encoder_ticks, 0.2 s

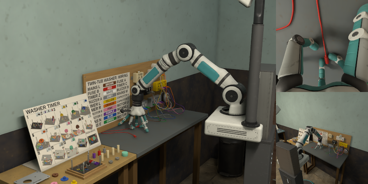R joints 2 46 88 5 45 95, 662 -3 0, 1 7 -100, -19 -98 -7, 39, tips 0 -27 132, 112 -36 130, 16 22 132, -16 22 132, -112 -36 130. Torso joints 644. Base. Camera -256 1889 721, 42 -88 -22, -90 -43 0
2069,2574,3050,2109,2563,3134,39,0,-27,132,112,-36,130,16,22,132,-16,22,132,-112,-36,130,644,0,0,2048

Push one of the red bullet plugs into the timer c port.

2070,2576,3050,2111,2562,3132,31,0,-22,132,114,-37,128,13,18,132,-13,18,132,-113,-37,129,643,0,0,2048
